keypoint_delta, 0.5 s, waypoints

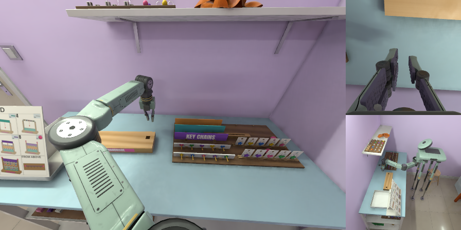R -146 450 591, -1 99 13, -100 -1 -3, 18. Base. Head 3 36. Camera 555, 0 59 81, 100 0 0

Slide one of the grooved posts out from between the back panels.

R636486514497502473508502478 B500500500
